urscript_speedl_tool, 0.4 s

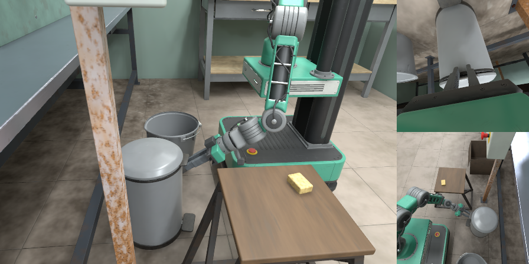R -17 603 815, -79 61 9, -11 0 -99, 22. Camera 945, 2 50 87, 100 -3 0

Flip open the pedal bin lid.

speedl(in_tool([-0.173, -0.001, -0.073, 0.00, 0.00, 0.00]), a=5)
rq_move(204)
